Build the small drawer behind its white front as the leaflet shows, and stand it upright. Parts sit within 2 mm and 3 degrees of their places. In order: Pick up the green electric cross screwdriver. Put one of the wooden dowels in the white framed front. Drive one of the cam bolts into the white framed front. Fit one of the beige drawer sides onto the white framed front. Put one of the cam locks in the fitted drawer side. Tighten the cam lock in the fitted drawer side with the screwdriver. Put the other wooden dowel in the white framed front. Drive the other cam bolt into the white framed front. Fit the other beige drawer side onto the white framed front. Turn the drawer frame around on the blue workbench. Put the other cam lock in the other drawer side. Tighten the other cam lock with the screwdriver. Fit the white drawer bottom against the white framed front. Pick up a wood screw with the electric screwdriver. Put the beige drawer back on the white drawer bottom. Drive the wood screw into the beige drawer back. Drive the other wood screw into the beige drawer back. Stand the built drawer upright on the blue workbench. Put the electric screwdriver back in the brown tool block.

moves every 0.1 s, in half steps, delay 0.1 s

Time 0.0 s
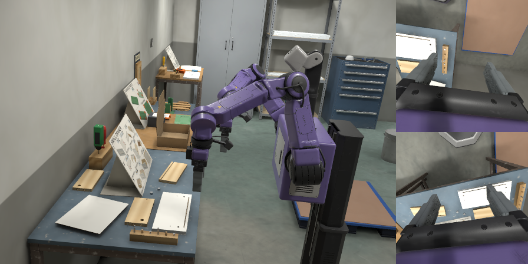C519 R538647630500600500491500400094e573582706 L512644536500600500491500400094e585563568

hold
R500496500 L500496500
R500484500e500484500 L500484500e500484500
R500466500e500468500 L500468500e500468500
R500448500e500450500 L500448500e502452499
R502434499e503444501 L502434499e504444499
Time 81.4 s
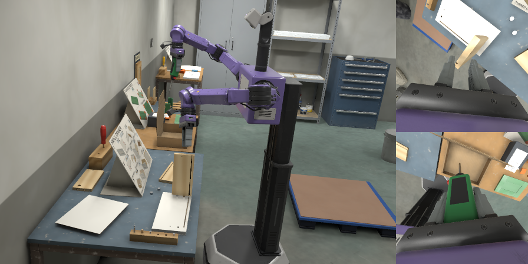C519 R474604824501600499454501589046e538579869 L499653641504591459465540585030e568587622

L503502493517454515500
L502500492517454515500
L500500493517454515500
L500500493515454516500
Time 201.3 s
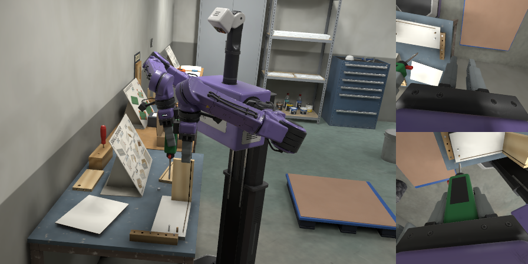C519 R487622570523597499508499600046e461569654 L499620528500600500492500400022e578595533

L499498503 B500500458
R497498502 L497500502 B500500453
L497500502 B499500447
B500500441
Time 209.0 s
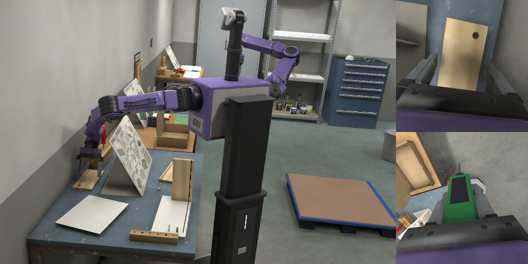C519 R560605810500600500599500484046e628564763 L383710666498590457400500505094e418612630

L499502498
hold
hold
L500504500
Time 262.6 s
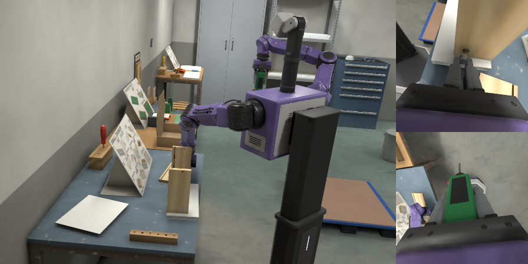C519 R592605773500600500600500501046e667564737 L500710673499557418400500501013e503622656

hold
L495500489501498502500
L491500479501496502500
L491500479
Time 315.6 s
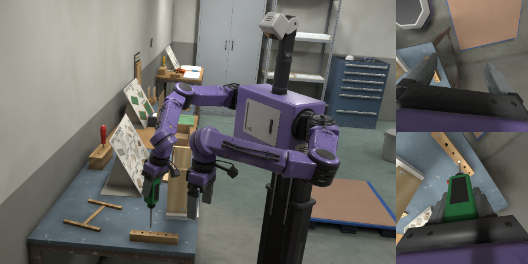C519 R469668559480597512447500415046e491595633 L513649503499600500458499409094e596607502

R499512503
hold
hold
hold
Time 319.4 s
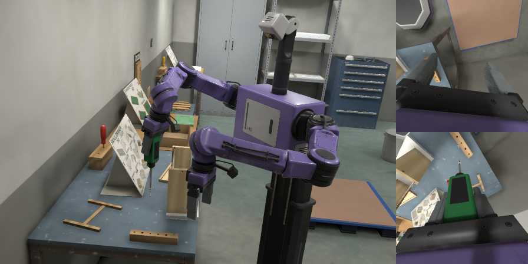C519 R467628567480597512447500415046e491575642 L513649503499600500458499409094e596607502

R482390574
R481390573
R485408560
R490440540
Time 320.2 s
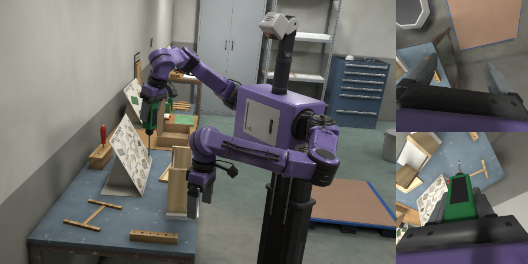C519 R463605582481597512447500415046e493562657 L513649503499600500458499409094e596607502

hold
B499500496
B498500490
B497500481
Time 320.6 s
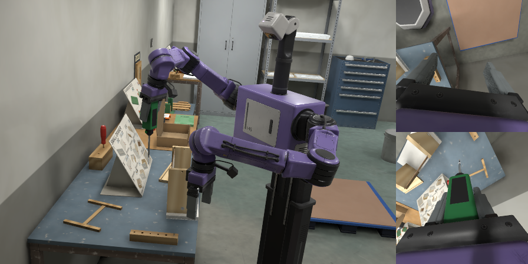C519 R463605583481597512446500416046e493562657 L512649503499600500457499410094e596607502

B496500472
L498498504 B495500464
R499496506 B494500456
B493500450
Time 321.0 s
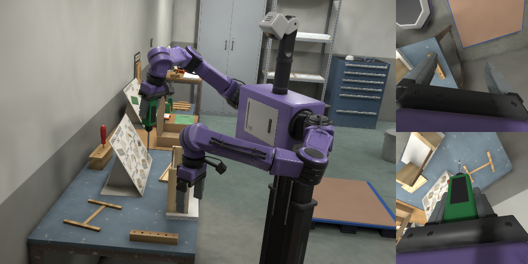C519 R461605595482597514440500420046e496562665 L504649511499600500450499413094e589607503

R501496504500502500500 B491500443
B490501437
B489501430
L501498504 B489501425
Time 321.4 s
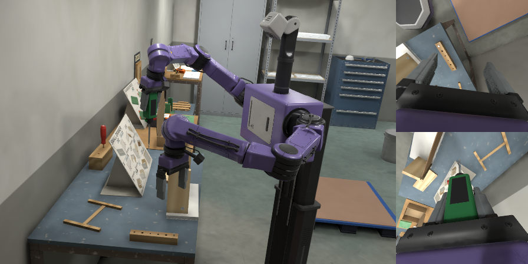C519 R459605619484597517427500431046e505562682 L488649530499600500437499422094e572607508

B488501421
R501498502 B488501417
B487501414
B486501411
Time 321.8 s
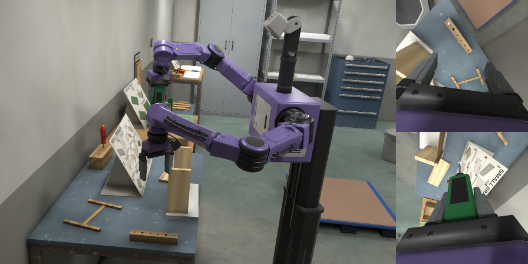C519 R464605652488597520414500449046e522562703 L472649559499600500422499438094e550607519

B486501409
R506496501 B486501408
B486501407
L500500500 B486501408
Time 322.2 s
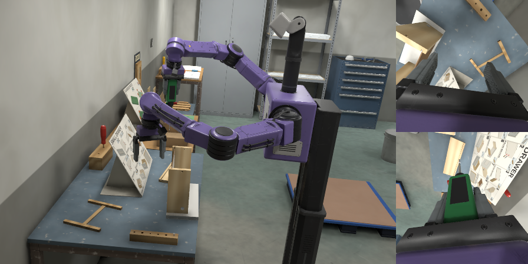C519 R478605688494597522404500472046e546562722 L463649595499600501409499459094e528607537

R502496499 B486501408
B487501411
B487501413
B488501417
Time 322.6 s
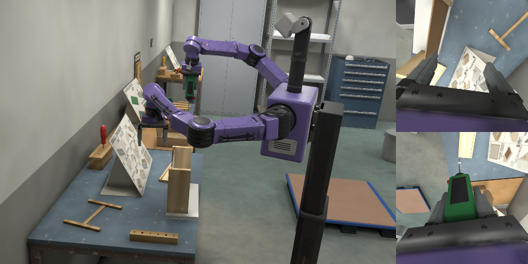C519 R500605718499597523400500497046e575562735 L463649632499600501401499483094e511607560

B488501421
B489501426
B489501431
B490501437
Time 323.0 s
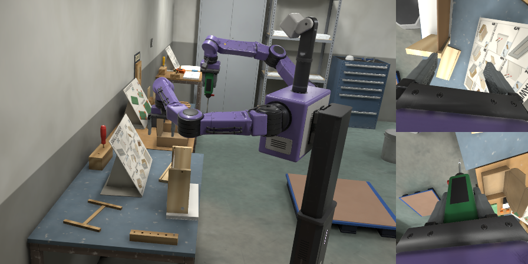C519 R525605739504597523402500518046e602562740 L470649663499600501400499505094e502607583

R499498496 L501500497 B491501444
L499500496 B493501451
B494501458
B495500466
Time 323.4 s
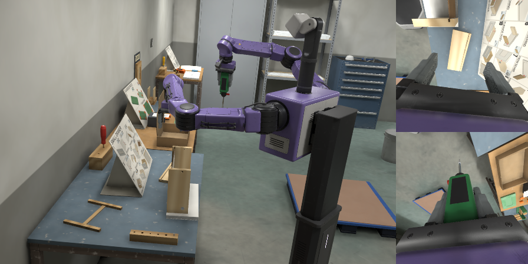C519 R545605751507597522406500533046e622562739 L479649684499600501402499520094e498607600

B496500474
R498496497 L499498496 B497500482
B498500489
hold
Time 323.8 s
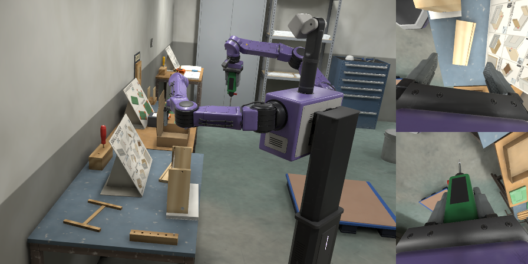C519 R554605755509597521408500539046e632562738 L484649692499600501404499526094e497607609

L498500497
hold
hold
hold
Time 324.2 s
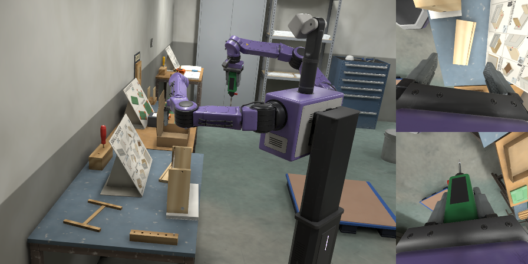C519 R554605754509597521408500539046e633562737 L484649692500600501404499527094e497607610

hold
R541498511 L500544512500498500500
R581500526 L499590524
R616502539 L500632533499496498500
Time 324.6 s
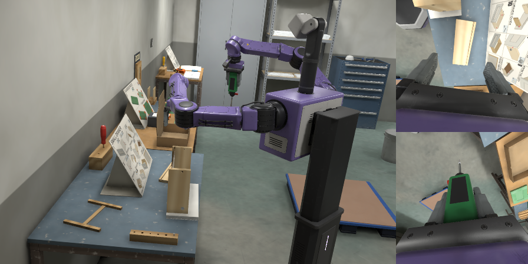C519 R557605755509597522408500539046e633562738 L484651693500600501403499526094e497607610

R631504546 L505640540500496500500
R632502545 L503642541498496501500
R630502541 L502644539500496500500
R629502540 L498646537500496500500
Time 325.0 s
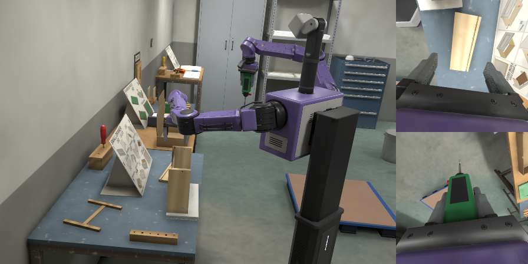C519 R577606763508597521408499539046e653562744 L484674699500600500403500524094e499617615

R629502540 L499646534501496502500
R630502541 L499636527501496502500
R631502543 L502620518
R630502541 L501582509
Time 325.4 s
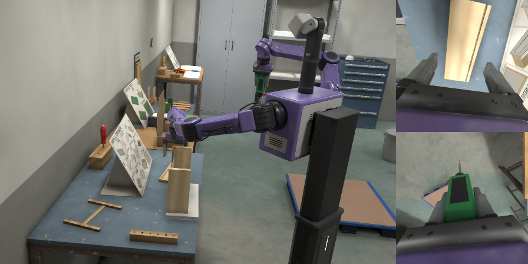C519 R597607769508597521408499539046e673565745 L484697704501600499402501522094e505627624

R629502540
R627502541
R627502541e591562481
R628502543e583578484
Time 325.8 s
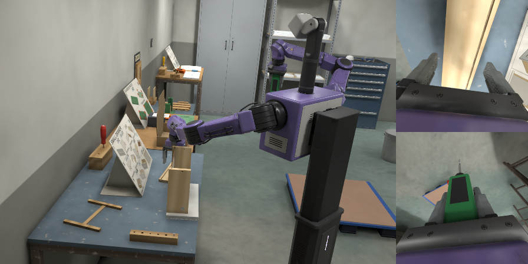C519 R618608776508597521408499539046e690572742 L484705705500600500402500521094e508631627

R622502540e571586487
R588502528e547566491
R548500514
R517498503
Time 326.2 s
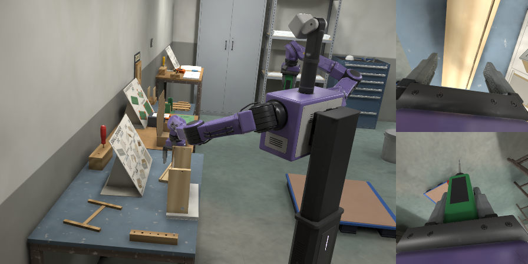C519 R636608782508597521408499539046e703585740 L484704705500600500402500522094e508631627

hold
R499496498
hold
L503508501
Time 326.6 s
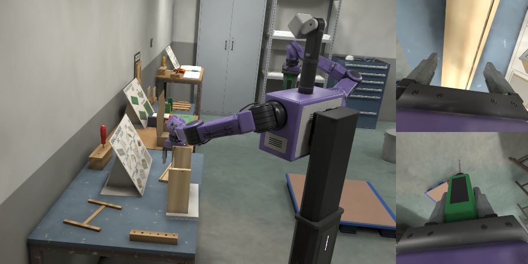C519 R637608783509597521408500539046e703586740 L484705705500600500402500521094e508631627

L500524500
L500540500
L497548499
L500542500
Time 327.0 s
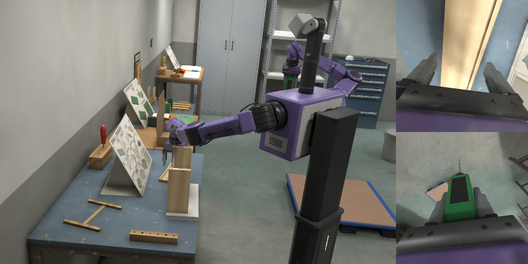C519 R637608783509597521408500539046e703586740 L484709705500600500402500521094e508633628

hold
hold
hold
hold
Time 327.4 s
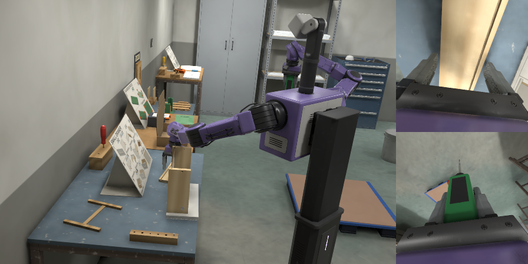C519 R637608783509597521408500539046e703586740 L484713705500600500402500522094e510635629

L499504498
L499508498
L499512498
L500514500
L500518500
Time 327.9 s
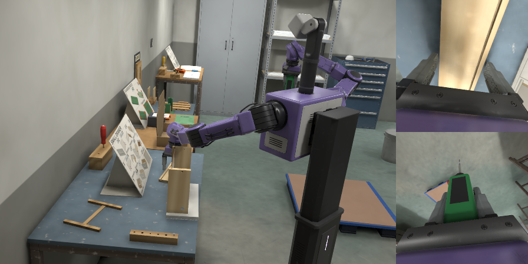C519 R637608783509597521408500539046e703586740 L484714705500600500402500522094e511635629

L500520500
L499516498
hold
hold
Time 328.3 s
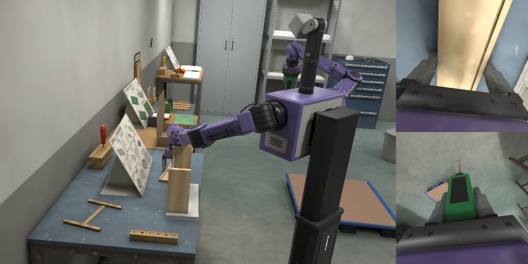C519 R637608783509597521408500539046e703586740 L484717705500600500402500522094e512636631

hold
L500500500500500500460
L500500500500500500460
L500500500500500500490
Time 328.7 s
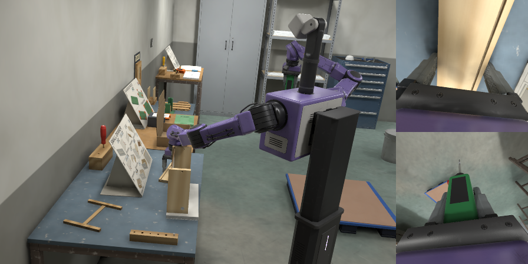C519 R637608783509597521408500539046e703586740 L484717705500600500402500522089e512636631

L500500500500500500490
L500500500500500500490
hold
hold
hold
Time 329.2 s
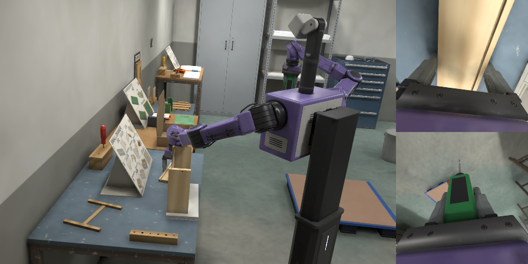C519 R637608783509597521408500539046e703586740 L484717705500600500402500522090e512636631

hold
L502472499
L509448499
L537434502500494500500e479486468
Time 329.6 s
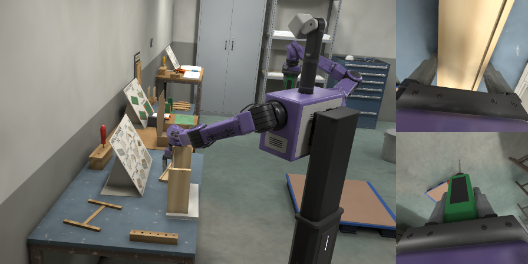C519 R637608783509597521408500539046e703586740 L484716705500600500402500521090e512636631

L572444503500490500500
L607464506500484500500
L627482508500482500500
L639496507500480500500
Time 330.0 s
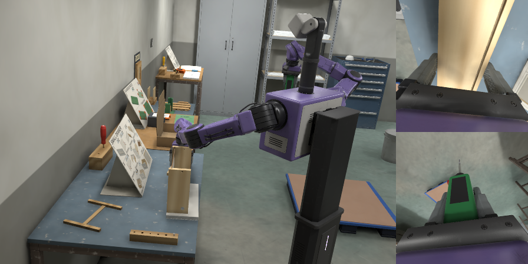C519 R637608783509597521408500539046e704586740 L495707706499600500401499516090e509635625

L636504507500480500500
L606526505499484498500
L569548503
L532558501
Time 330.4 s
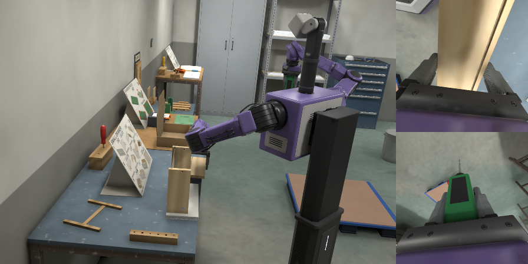C519 R637608783509597521408500539046e704586740 L515709707499600500400499505090e510638624

L512550500
L502530499
hold
hold
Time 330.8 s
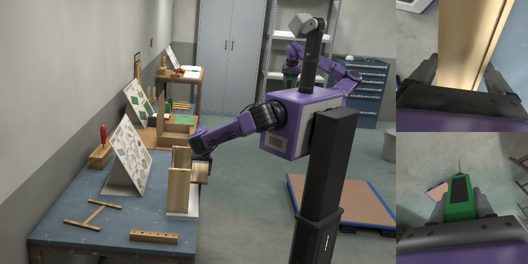C519 R637608783509597521408500539046e704586740 L518717707500600500400500505090e514642626

hold
hold
hold
L502500499500500500510
hold
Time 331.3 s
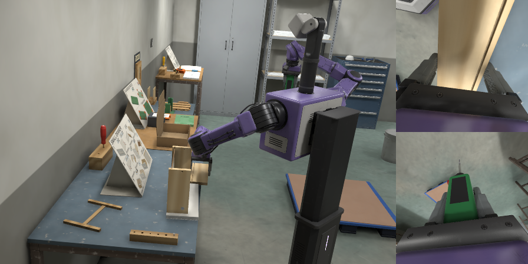C519 R637608783509597521408500539046e704586740 L518717707500600500400500505090e514642626

hold
hold
hold
hold
L499482498
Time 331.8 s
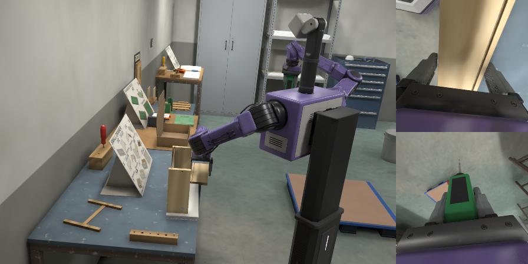C519 R637608783509597521408500539046e704586740 L518717707500600500400500505094e514642626

L499448498501498502500
L499426498500498512500
L504426495500500526500
L506442491502500539500
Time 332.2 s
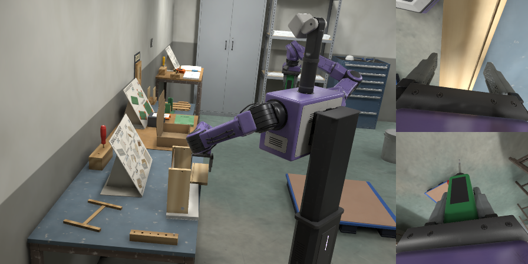C519 R637608783509597521408500539046e704586740 L518710707497600500400497504094e512640625

L510456489502500547500e490480507
L508464487501500549500e499492510
L510470486501500549500e508504516
L510476489501500542500e518524510
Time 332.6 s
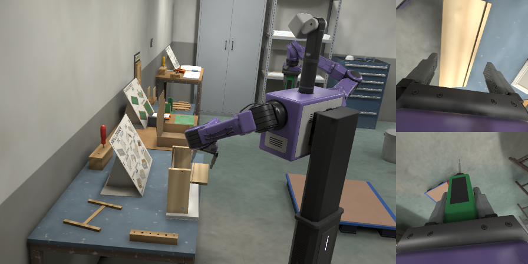C519 R637608783509597521408500539046e703586740 L519702706472596501404472504094e509636625

L508486495501500528500e531552496
Le545574485
Le555584478
Le565586479
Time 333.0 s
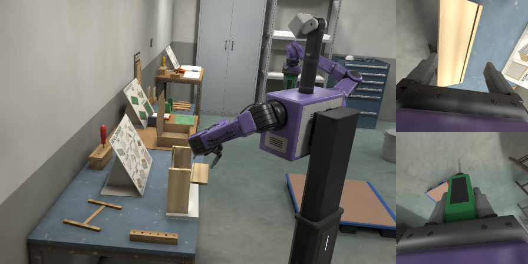C519 R637608783509597521408500539046e703586740 L520700705458591502409458504094e513642625

Le573584481
Le583580484
L501500497e592576487
Le604572494
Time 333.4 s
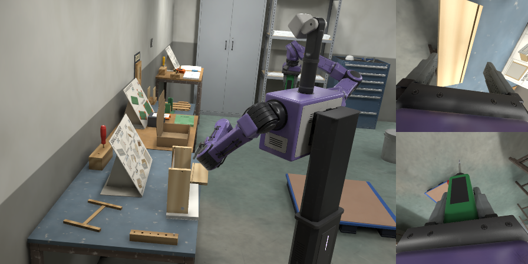C519 R637608783509597521408500539046e703586740 L520700705458591502409458504094e524656622

L501500497499500503460e606562497
L506496491499500517460e565538493
L515492486500500533464e515510490
L523490480502500547500e482496488
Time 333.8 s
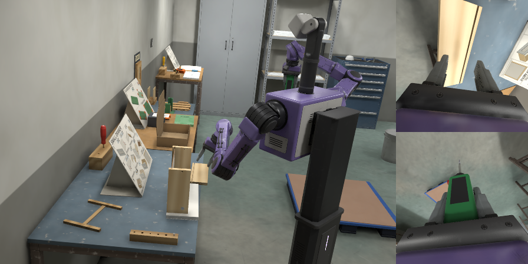C519 R637608783509597521408500539046e703586740 L521699704455589502411455503041e540666621

L528490477502500551500
L531492477502500551500e497500495
L533492478501500549500e512506497
L533494478501500549500e521510498
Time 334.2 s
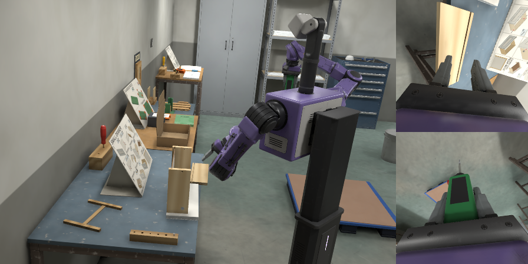C519 R637608783509597521408500539046e703586740 L525698701432573503427432503040e538666619

L532498479501500549500e534516497
L528504481502500551500e546522494
L522508483502500551500e563528487
L521514484502500551500e568526487
